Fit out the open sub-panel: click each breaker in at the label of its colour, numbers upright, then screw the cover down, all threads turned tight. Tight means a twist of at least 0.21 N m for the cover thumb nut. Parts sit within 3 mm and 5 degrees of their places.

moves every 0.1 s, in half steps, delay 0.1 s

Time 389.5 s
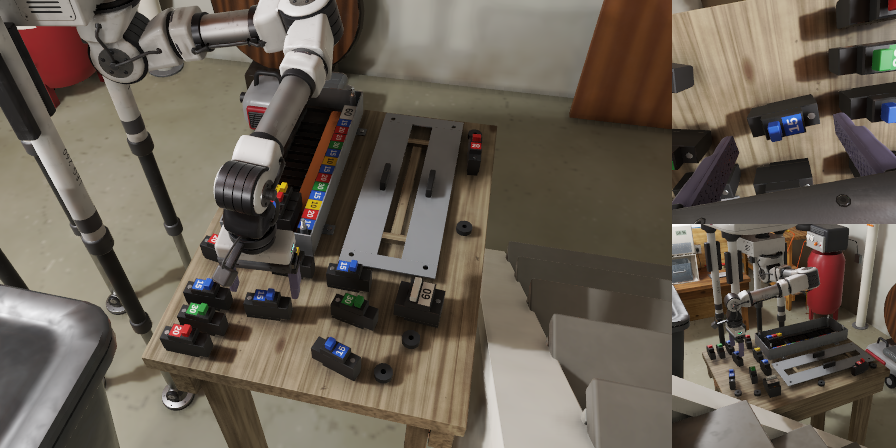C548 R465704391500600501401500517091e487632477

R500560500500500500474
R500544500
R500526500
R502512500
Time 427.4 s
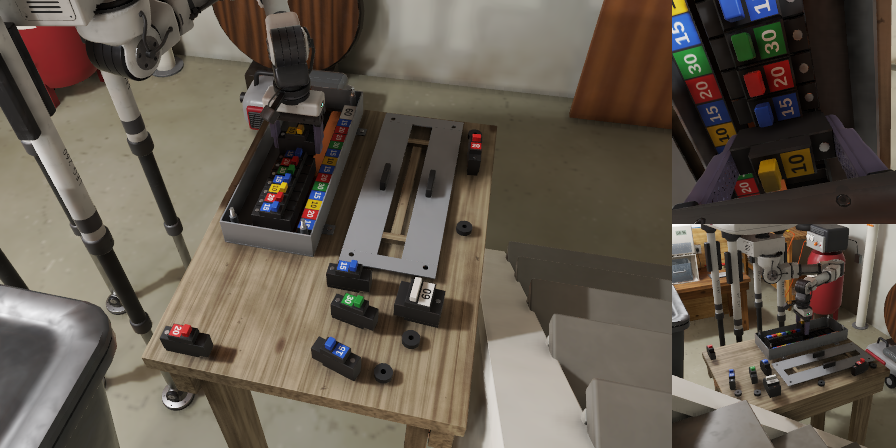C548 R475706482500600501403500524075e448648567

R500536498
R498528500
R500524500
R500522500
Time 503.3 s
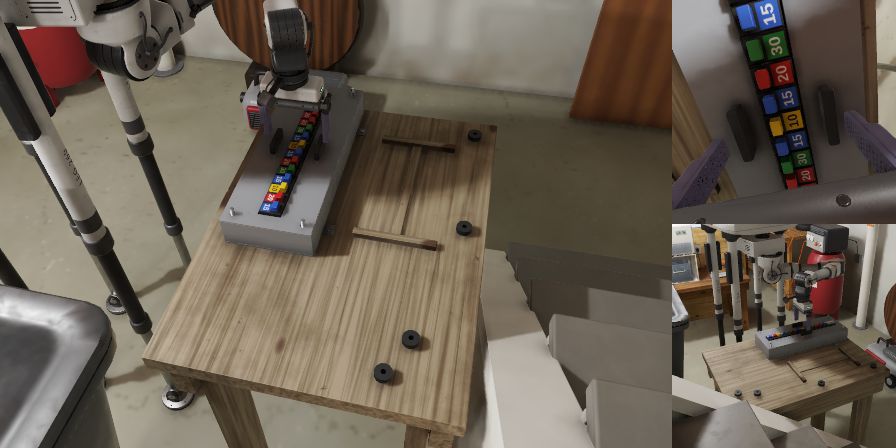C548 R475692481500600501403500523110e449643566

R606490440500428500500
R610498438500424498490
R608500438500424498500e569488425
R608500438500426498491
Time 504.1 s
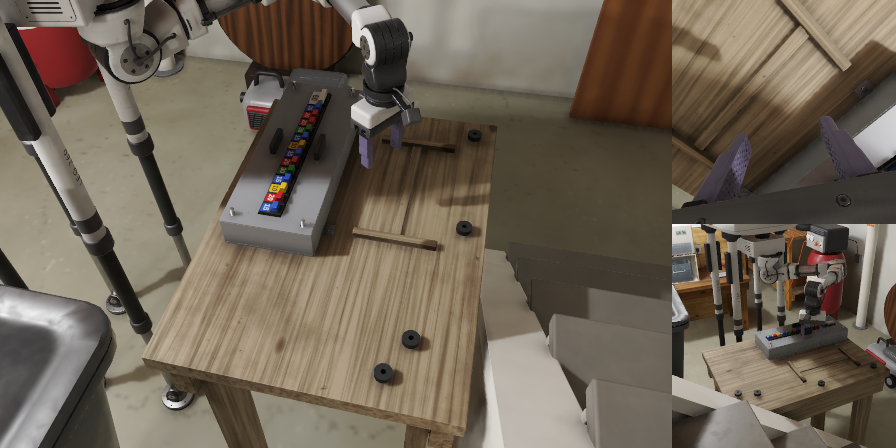C548 R518688456500600501432500427063e477634535

R610502438498426498500
R608504440498426498492
R601518445500430498500
R588538450500438496500
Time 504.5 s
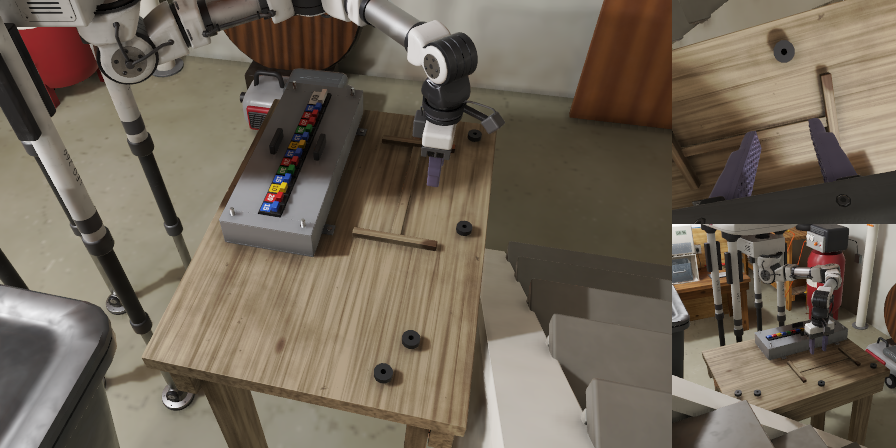C548 R542688442499600500481500402046e486634513

R556562470500462496500
R523578491500486498500
R506570501
R500546500
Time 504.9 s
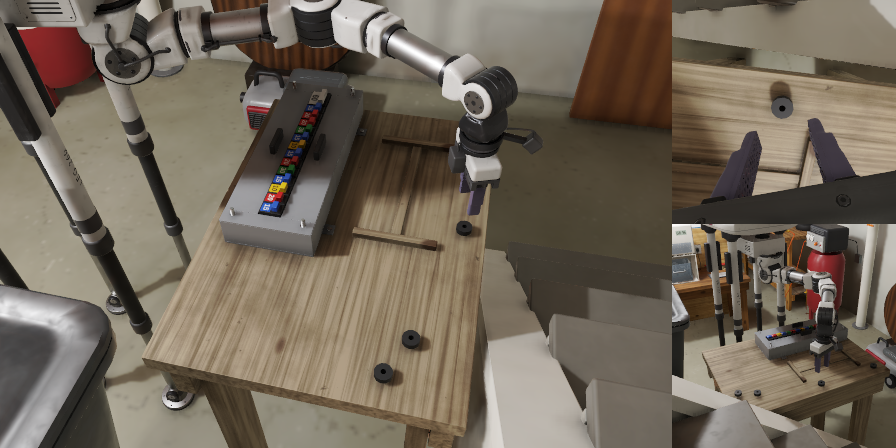C548 R554702435500600500511500401046e489642497

R500520500
R500506502
hold
hold
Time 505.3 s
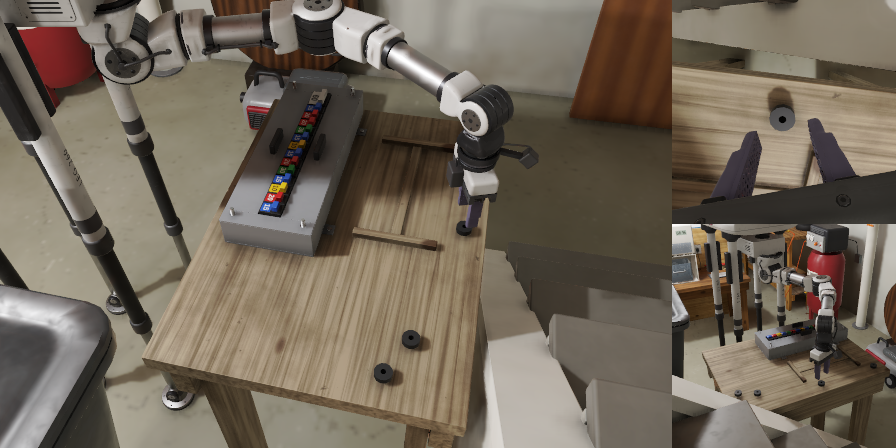C548 R554706435500600500511500401046e489644498

R500514500
R500530500
R500548502
R500556502500500500478
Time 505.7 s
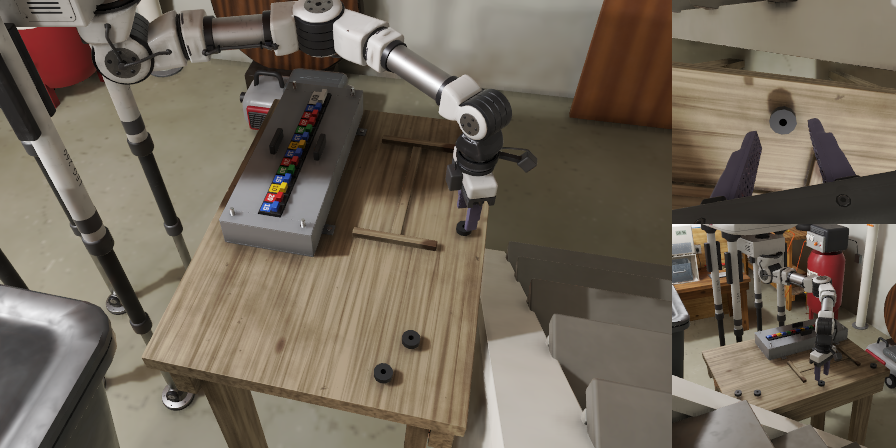C548 R554709435500600500510500401046e489645498

R500542500
R500520500
R500506500
hold
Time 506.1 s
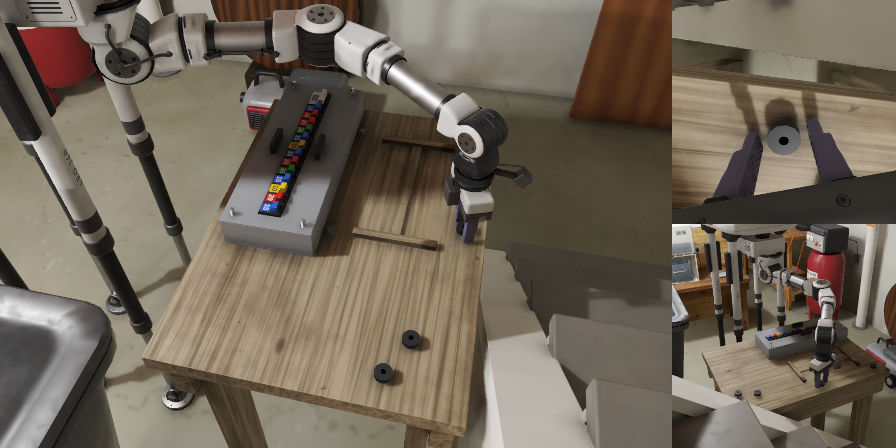C548 R554718435500600500510500401036e489649498

R500502500
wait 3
R500490500
R500472500
R500444500
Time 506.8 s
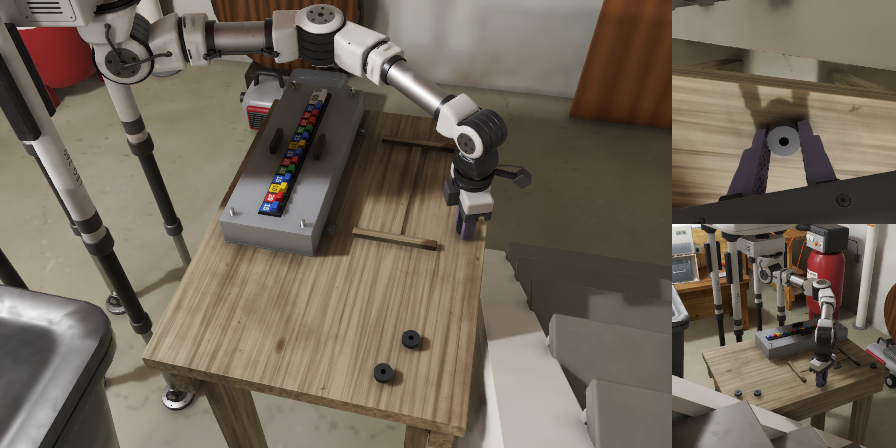C548 R554717436500600500510500401027e489649498

R500422502500498500500
R495404509500494500500
R485400524500484500500
R467434557500462500500
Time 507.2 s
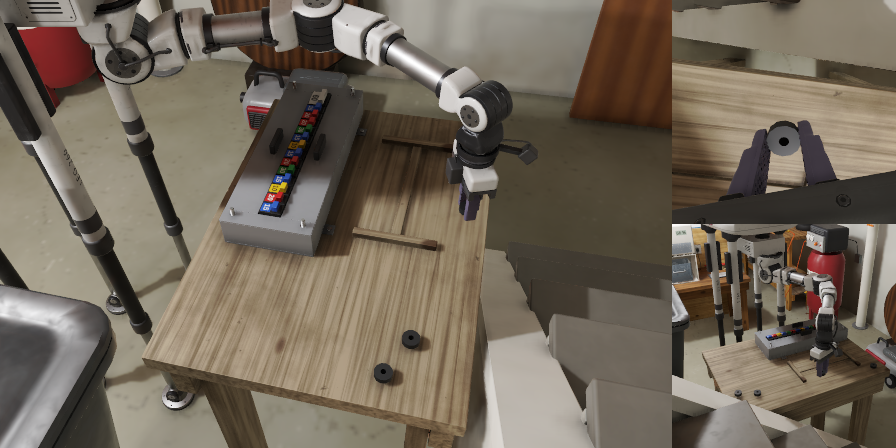C548 R554702436501600500512500401027e489641499

R450474589500440502500e475486610
R442496606500430502500e466496623
R439502608500430502500e456492618
R438502606500430502500e447486611
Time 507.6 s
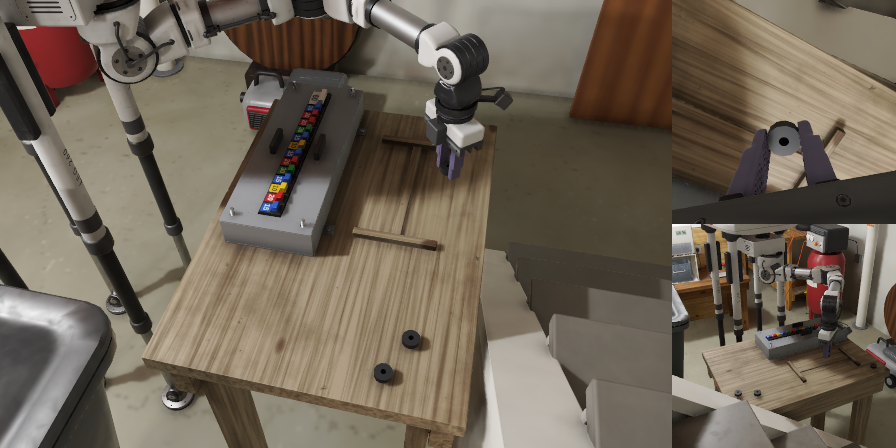C548 R544693453501600501549500413027e484636520

R437502608500428502500
R439502608498428502500
R439502608498428502500
R440502606500428502500
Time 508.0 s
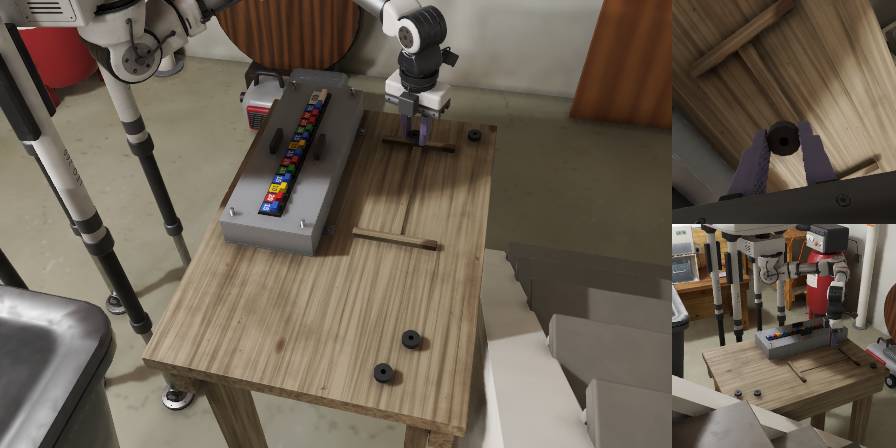C548 R529693479501600500590499456027e467631549

R440502606500428502500
R439502608500428502500
R440502606500430502500
R442502602500432500500e407494558
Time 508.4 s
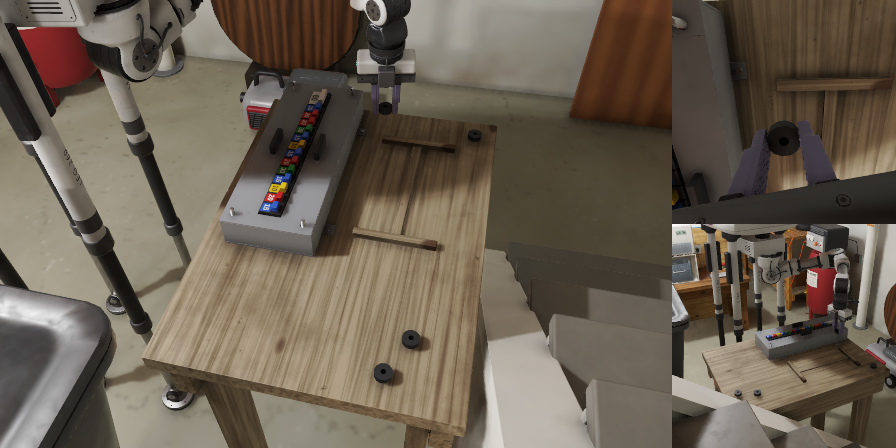C548 R518693499501600500600499502027e452629562

R445500596500434500500
R452500583500444502500
R464502564500458502500
R479508540500474500500
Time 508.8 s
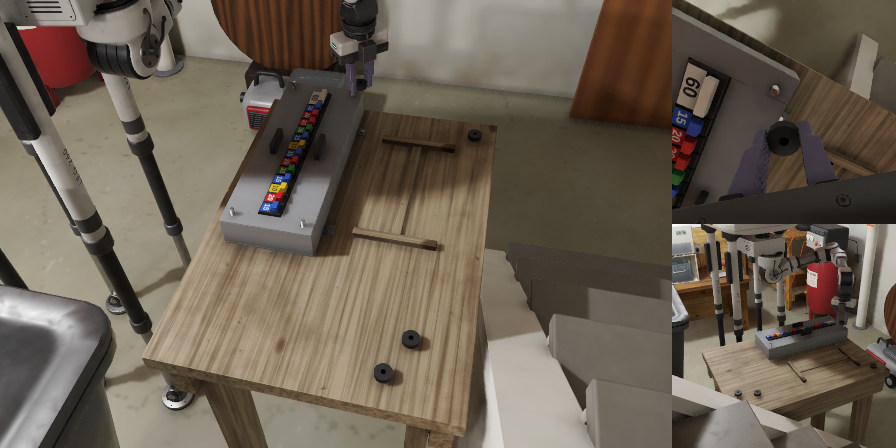C548 R505693522500600500586499551027e430627573

R490514519500488500500
R497512506
R500504502
hold
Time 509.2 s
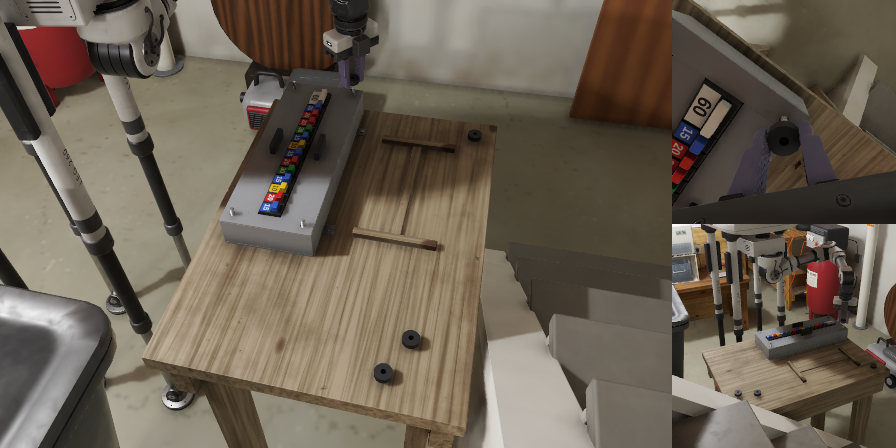C548 R503695526500600500581500559027e428627574

hold
R500506500500496500500
R500512498
R500514498500496500500
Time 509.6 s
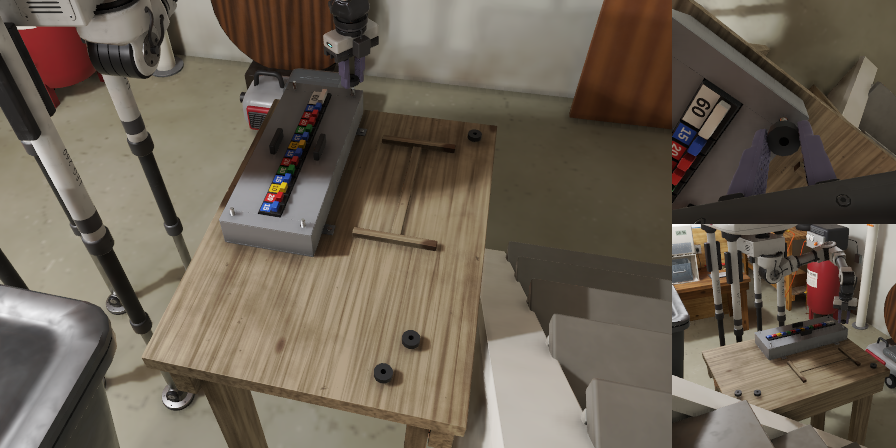C548 R503696526500600500580500560027e428627574

R500514500
R500512500
R500510500
R500506500
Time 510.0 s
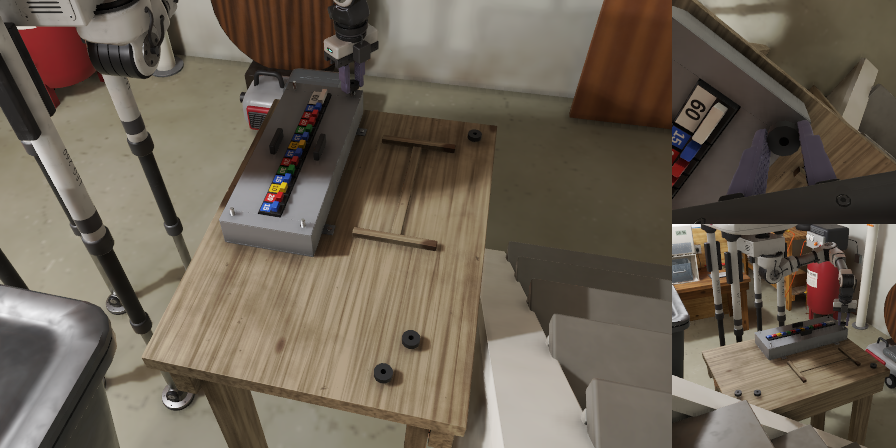C548 R503699526500600500579499561027e428629575

hold
hold
R500504500
R500508500
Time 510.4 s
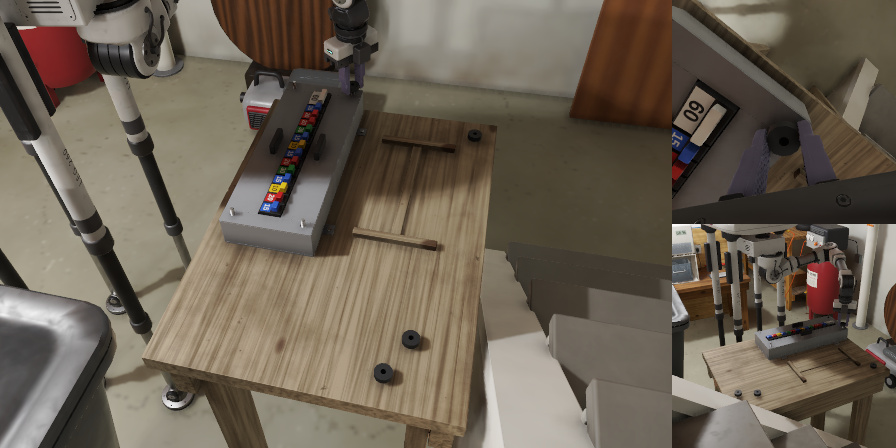C548 R503700526500600500579499561027e428629575

R500510498
R500510498500508500500
R498506500500550500500
R498506498500594500500
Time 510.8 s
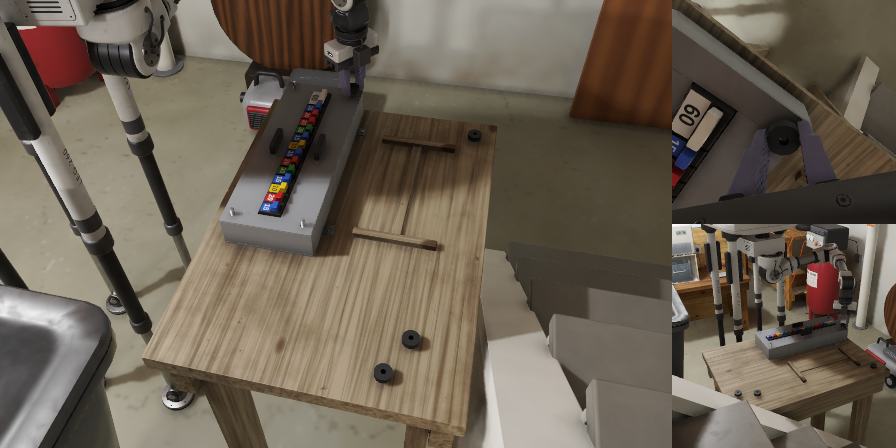C548 R503701526501600500588499548027e428630575

R498506498500614500500
R500506498500620500500e504524502
R500506498502622500500
R500506498502620500500
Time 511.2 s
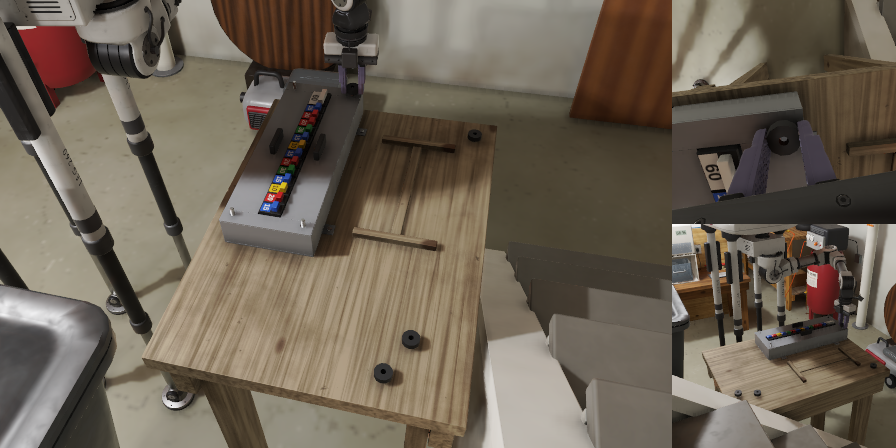C548 R503701526500600500597500475027e428633575

R500506498500620500500
R500506498500620500500
R500506498500620500500
R500506496500622500500
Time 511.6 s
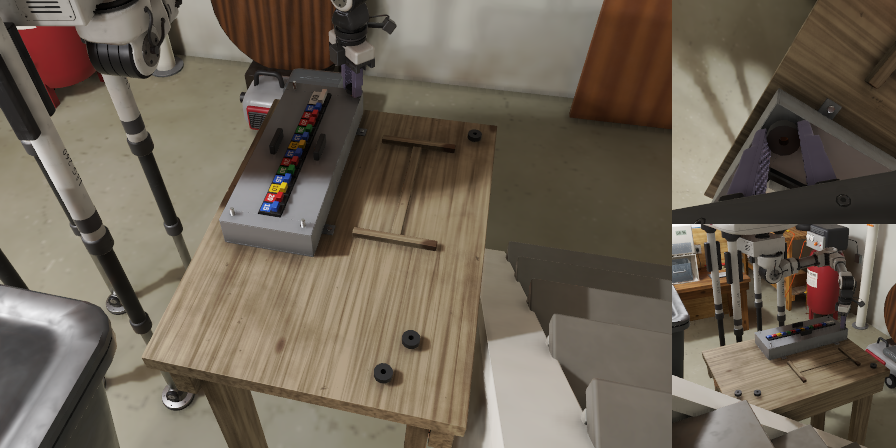C548 R503701526500600501541500409027e428636576

R500506496500622500500e502524502
R500506496500620500500
R500506496500620500500
R500506496500620500500
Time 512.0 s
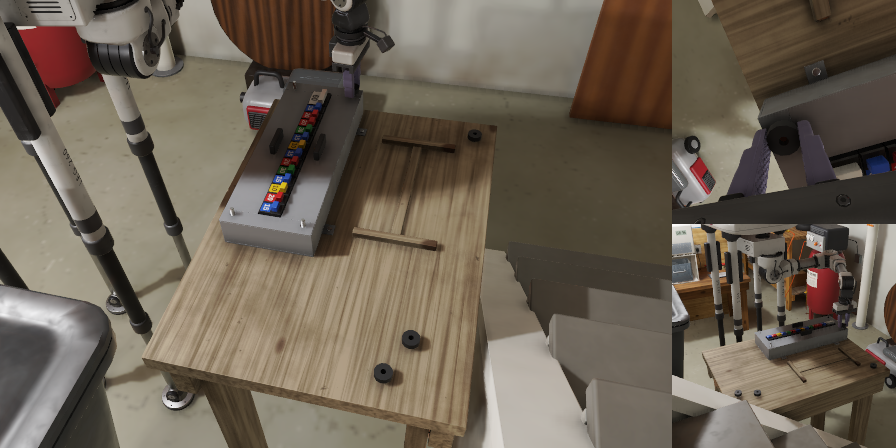C548 R503701526500600501455501411027e428639576

R498506496500622500500
R498506496500622500500
R499506494500620500500
R499506494500620500500
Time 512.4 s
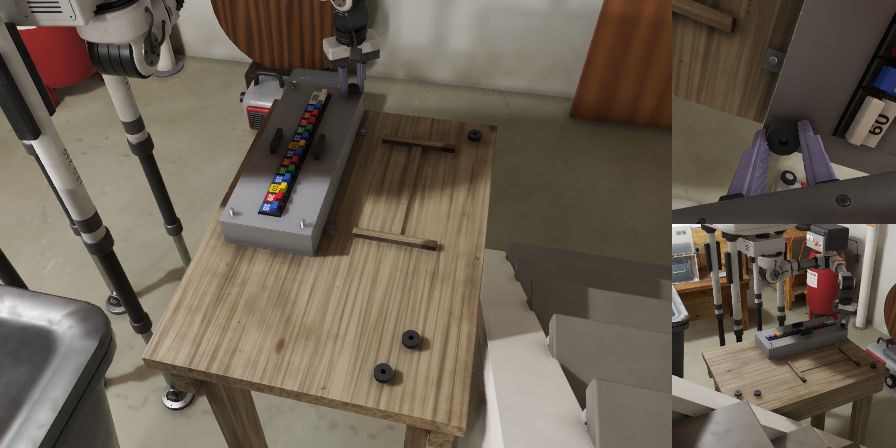C548 R503701526501600500401501490027e428641576

R498506496500622500500
R496506496500622500500
R496506496502620500500
R496506496502620500500e502516500
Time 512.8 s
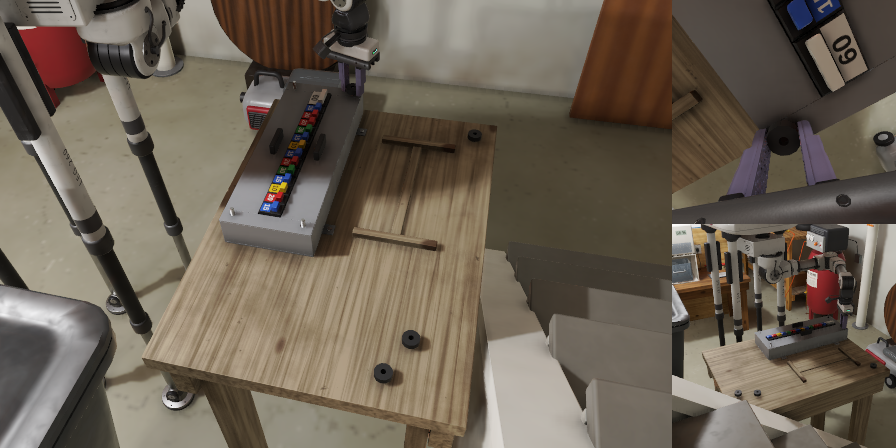C548 R503701526501600500422501563027e428642577

R496506496500622502500
R496506496500622502500
R496506496502620502500
R496506498502614502510
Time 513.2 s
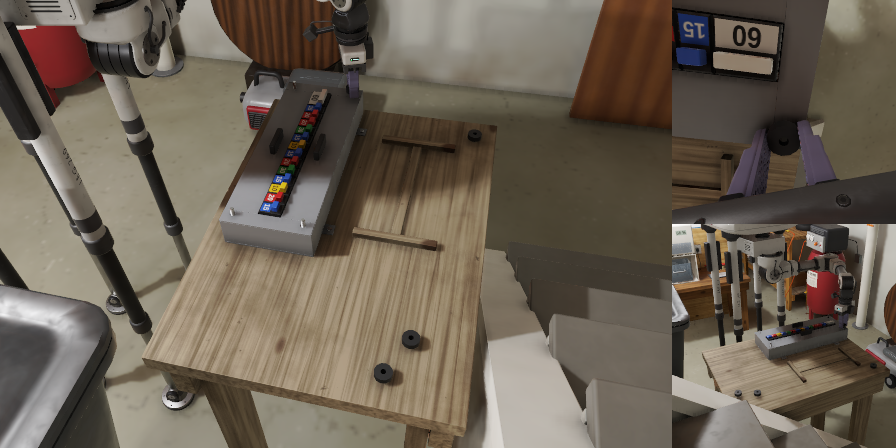C548 R503701526501600500501500600027e428644577

R496506498500580502509
R496506498500540502500
hold
R500500500500504500500
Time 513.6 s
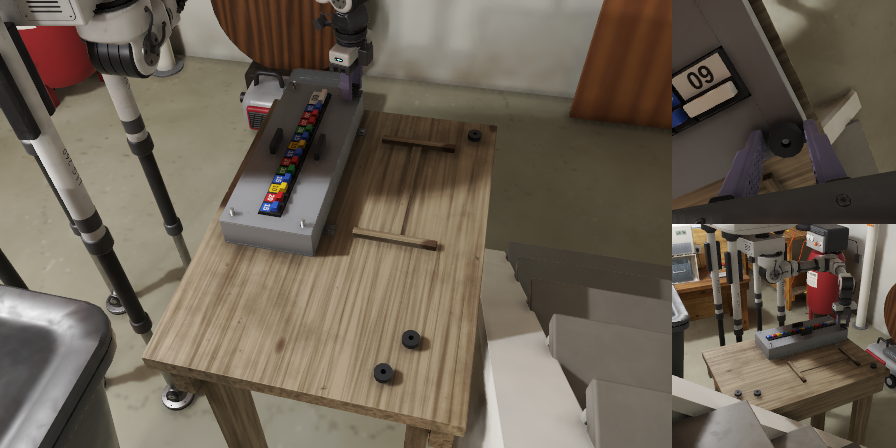C548 R503702525500600500548500588037e428644577

hold
R500500500
hold
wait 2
R500498500500450500500
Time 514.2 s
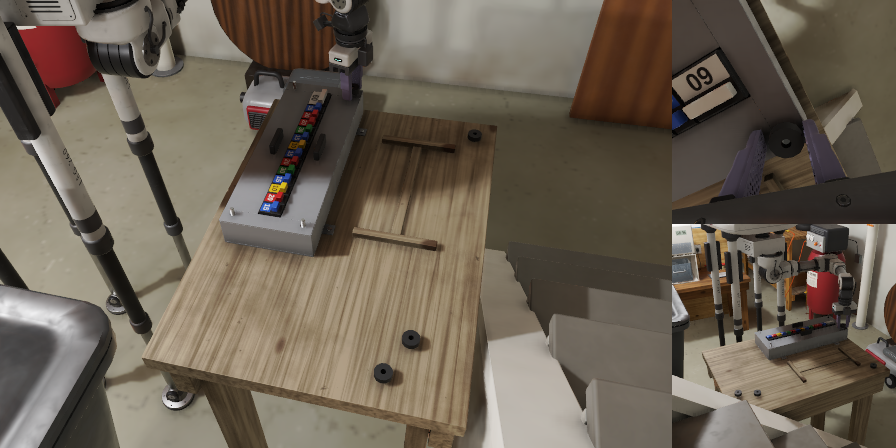C548 R503702525501600500548500588036e428644577

R500496500500400500500
R500496500500384500500e500496500
R500498500498382500500
R500500500498380500500
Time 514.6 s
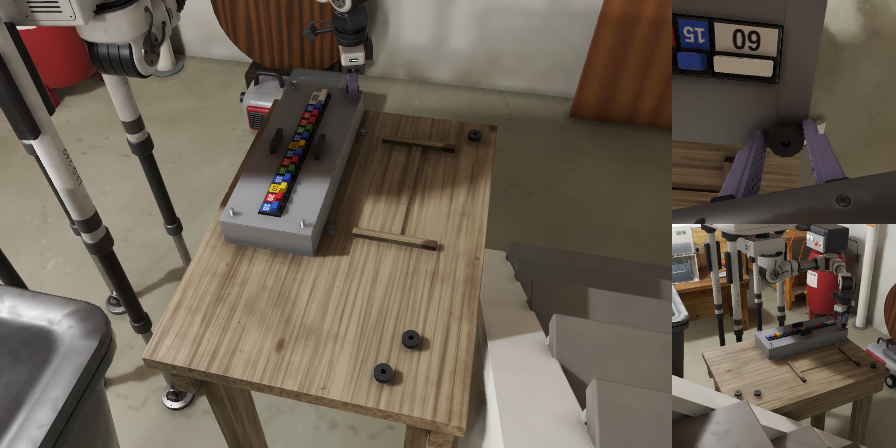C548 R503701525501600500470500595036e428643577

R500500500498380502500
R500500500500382502500
R500500500500382500500e500498500
R500500500500380500500
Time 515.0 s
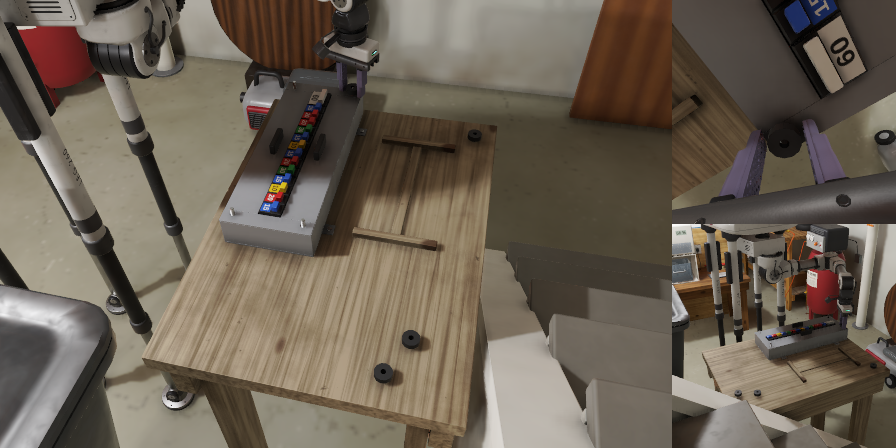C548 R503701525500600501412500547036e429642576

R500500500498380500500
R500500500498382500500
R500500500500382500500
R500500500500380500500
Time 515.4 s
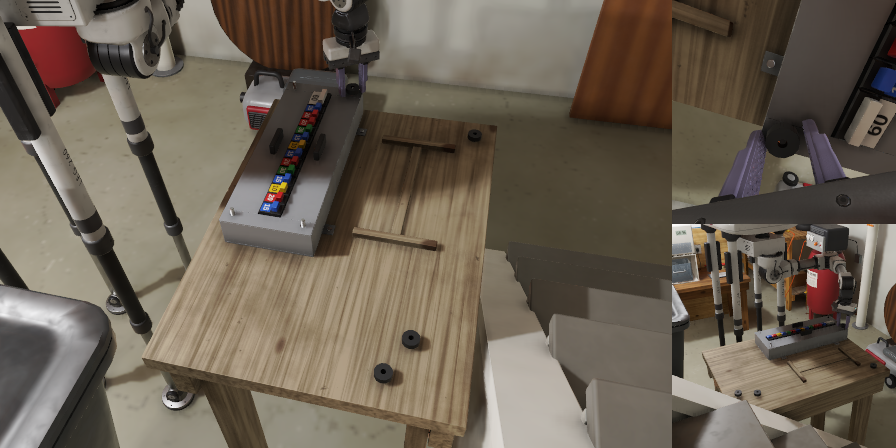C548 R503701525500600500408500460036e428641576

R500500500500380500500
R500500500498382500500e498494500
R500500500498382500500
R500500500500380500500
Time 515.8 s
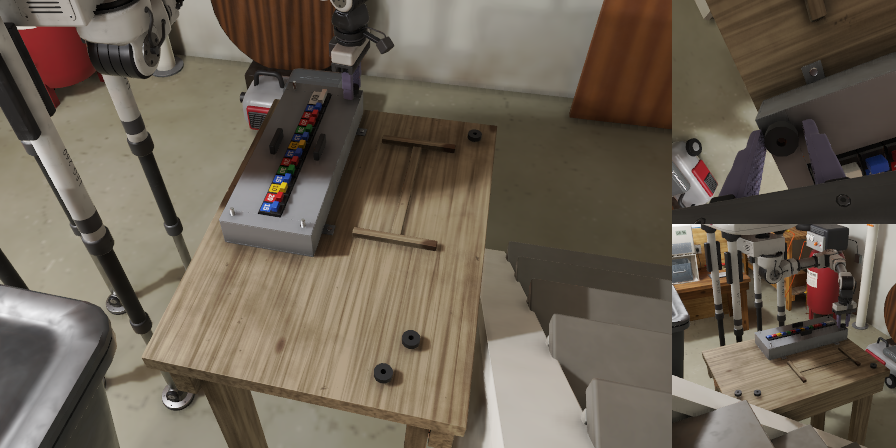C548 R503701525500600500474500404036e428638576

R500500500500380500500
R500500500500382500500e502494498
R500500500498382500500
R502500500498380500500
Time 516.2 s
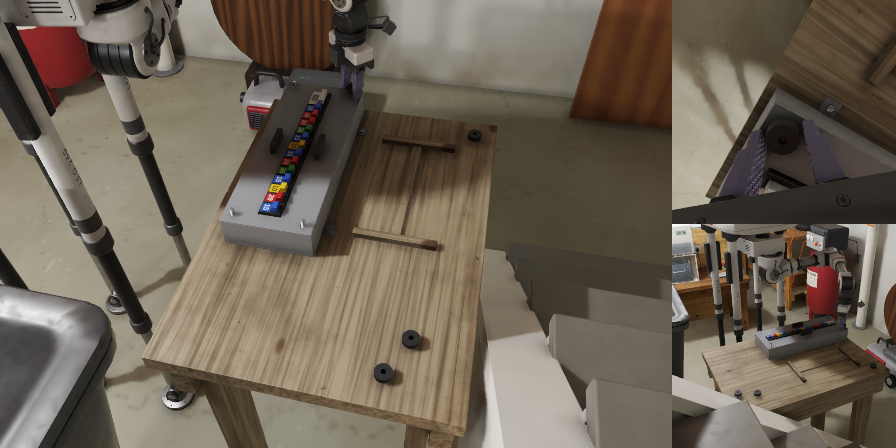C548 R503701525501600500567500426036e428635576

R500500500500380500487
R500500500500382500500
R500500500498398500500
R500500500500480500500
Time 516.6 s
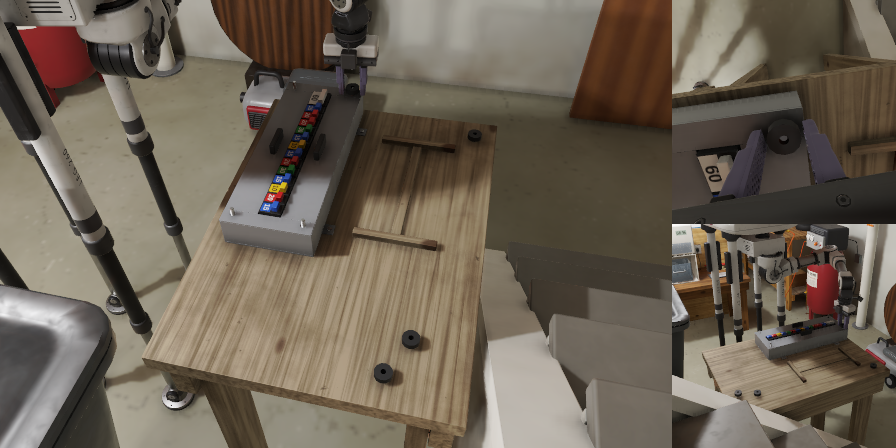C548 R503701525501600500600499502036e428632575

R500500500500570500500
R498500498500612500500
R498500498502620500500e500522504
R500500498502620500500
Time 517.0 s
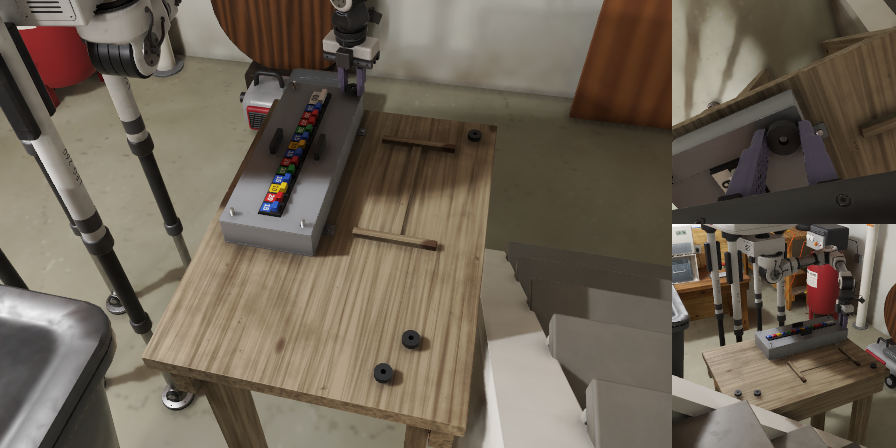C548 R503701526501600500586499448029e428633575

R500500498500620500500
R500500498500620500500
R500500498502620500500
R500500498502620500500
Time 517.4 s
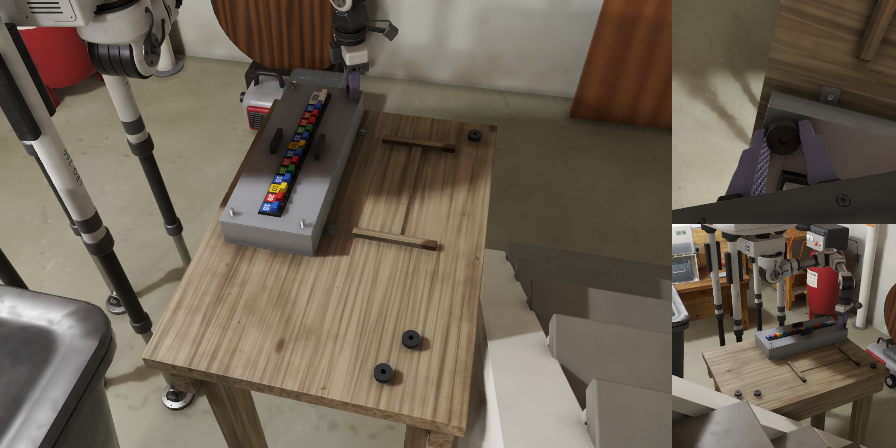C548 R503701526501600500513500401029e428637576

R500500496502620500500
R500500496500620500500
R500500496500622500500
R500500496500622500500
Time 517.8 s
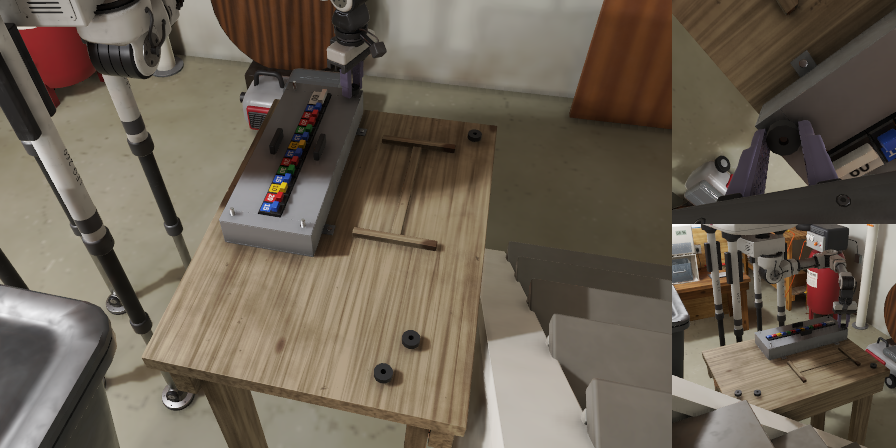C548 R503701526500600500423500437029e428639576

R500500496500620500500
R499500494500620500500
R499500494500620500500e500514502
R499500494500620500500
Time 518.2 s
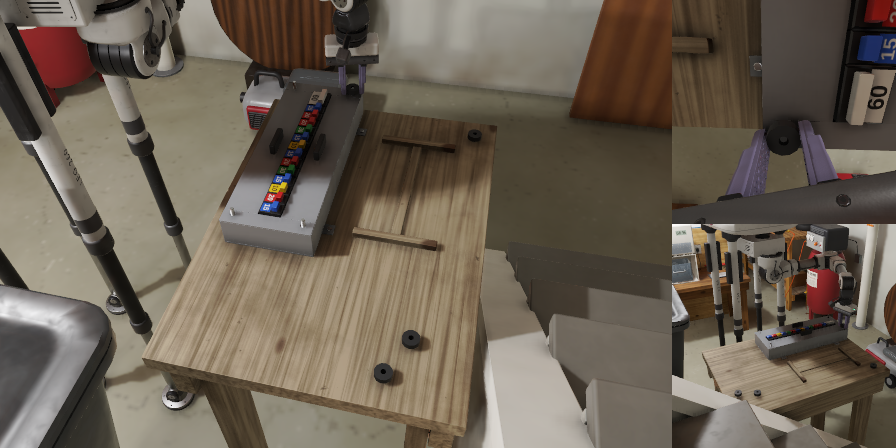C548 R503701526500600501400500510029e428640576

R499500494500622500500
R499500494500622500500
R496500496500620500500
R496500496500620500500
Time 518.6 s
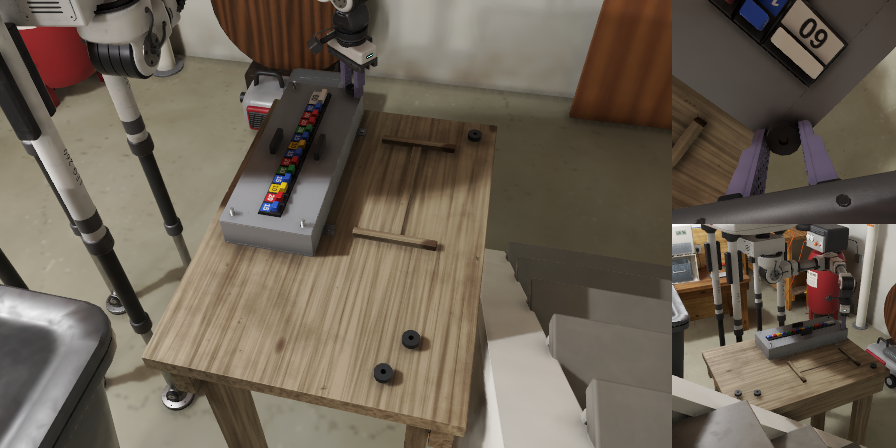C548 R503701526501600501446500584029e429642576

R496500496500620502510
R496500496500620502507
R496500496500612500500
R496500498500572500500
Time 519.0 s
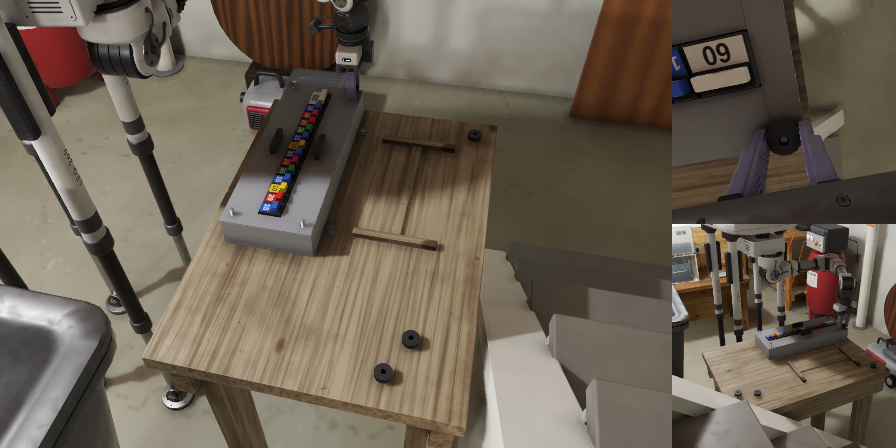C548 R503701525501600500540500592034e428644577

hold
R500500500
hold
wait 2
R500500500500450500500e500502500
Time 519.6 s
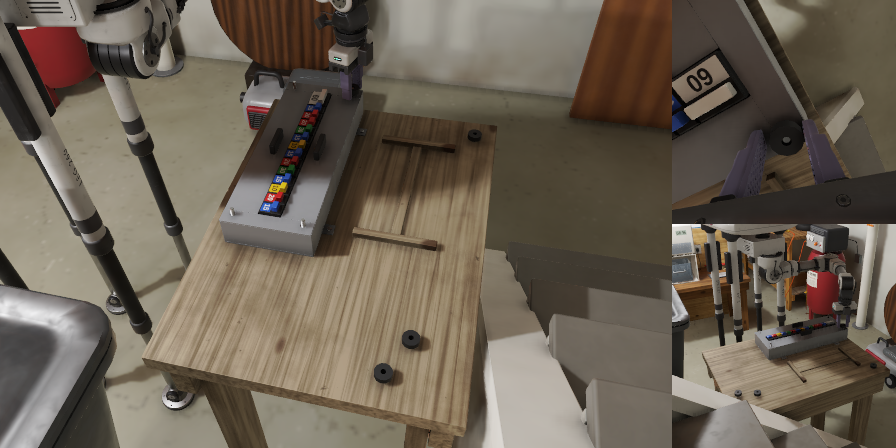C548 R503701525500600500550500586036e428644577

R500500500500400500500
R500500500500382500500
R500500500500382500500e500496500
R500500500498382502500
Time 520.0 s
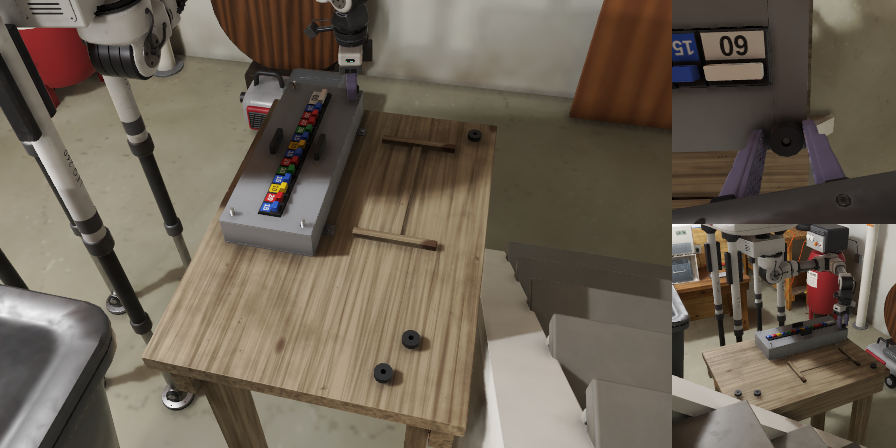C548 R503701525501600500494500600036e428643576

R500500500498380502500
R500500500500380500500
R500500500500380500500e500496500
R500500500498380500500
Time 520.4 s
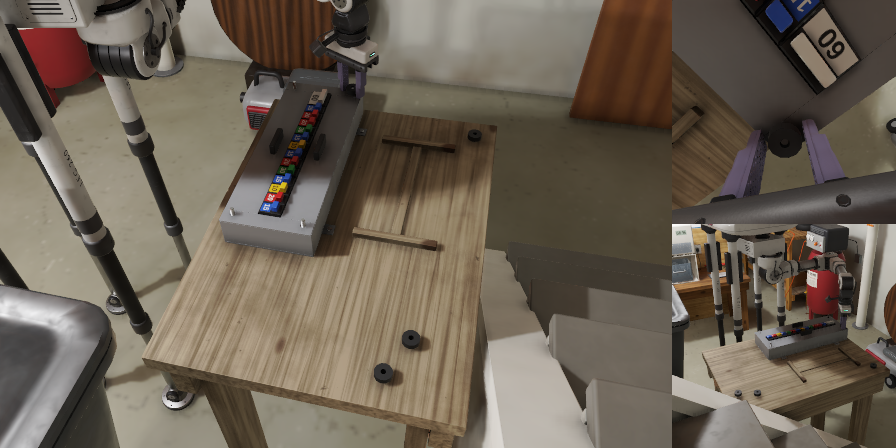C548 R503701525500600500418500558036e429642576

R500500500498380500500
R500500500500380500500
R500500500500380500500e500494500
R500500500498382500500
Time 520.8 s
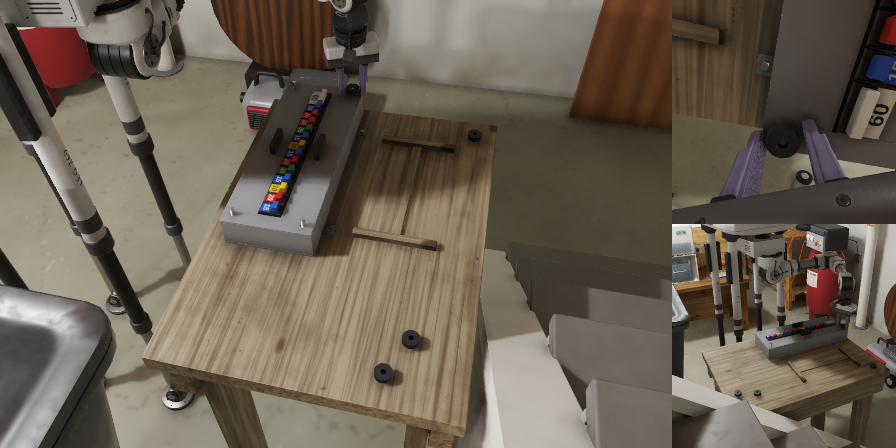C548 R503701525500600501408501461036e428640576

R500500500498382500500
R500500500500380500500
R500500500500380500500
R500500500498380500500
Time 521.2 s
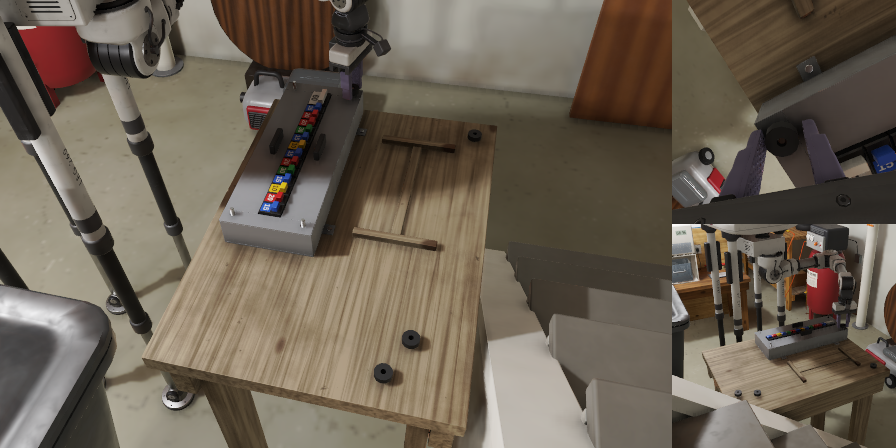C548 R503701525501600500462501407036e428638576

R500500500498380500500e498494500
R500500500500380500500
R500500500500380500500
R500500500498380500500
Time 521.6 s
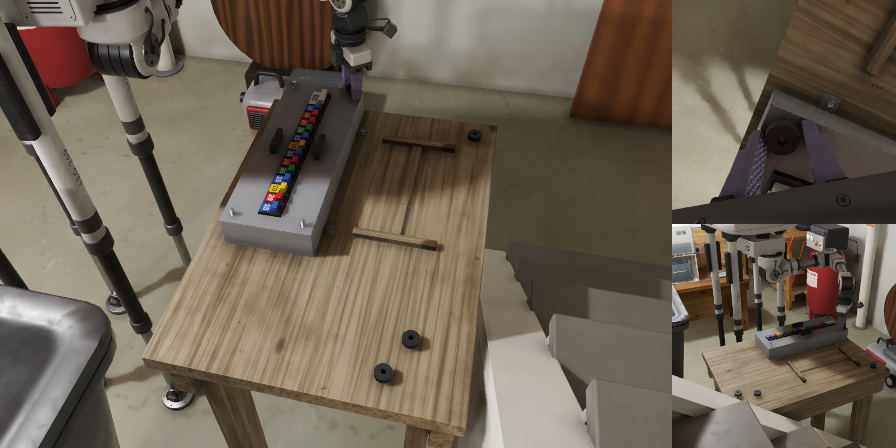C548 R503701525501600500549500413036e428636576

R500500500498382500488e498492500
R500500500498382502500
R500500500500396502500
R500500500500480500500
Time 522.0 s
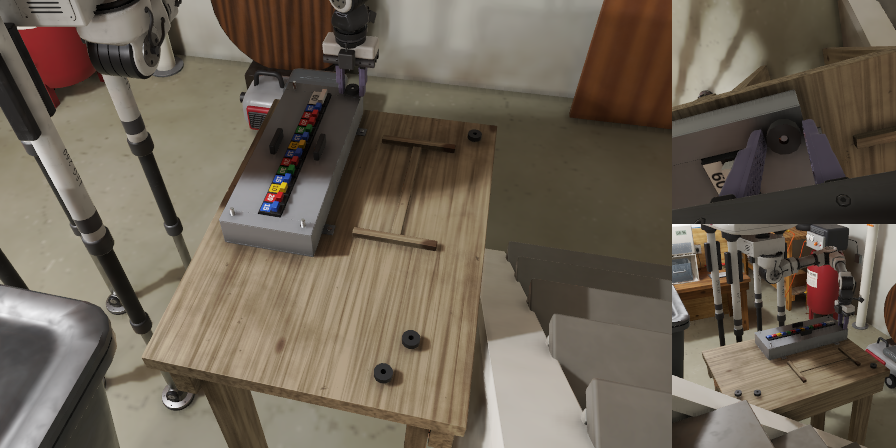C548 R503701525500600500600500494036e428633575

R500500500500570500500
R498500500502612500500
R500500500502620500500
R500500500500620500500
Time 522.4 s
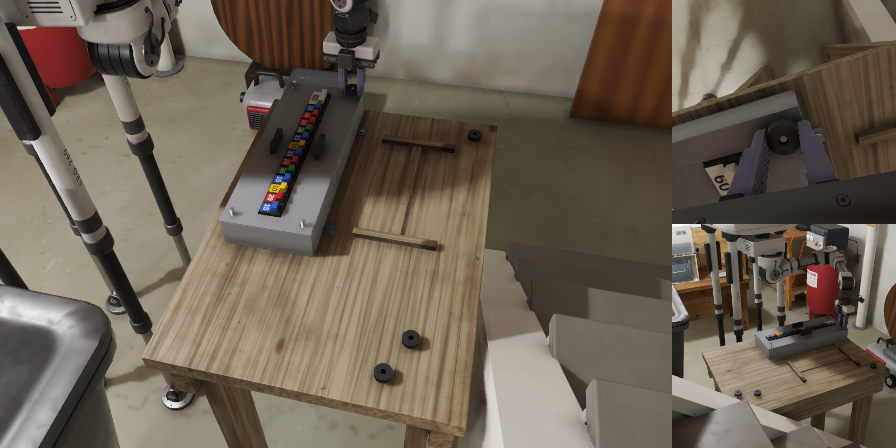C548 R503701525500600500591500458027e428634575

R500500498500620500500e502520502
R500500498500620500500
R500500498500620500500
R502500498500620500500
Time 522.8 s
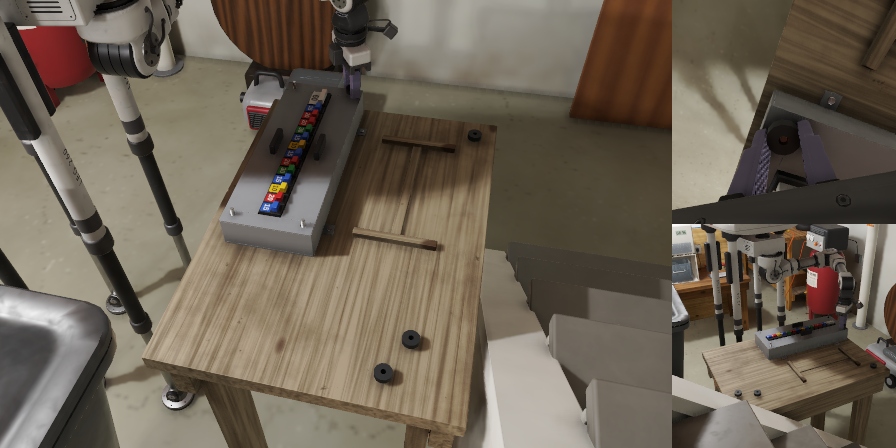C548 R503701526500600500512500401027e428638576

R502500498500620500500
R500500496500620498500
R500500496500620498500
R500500496500620500500
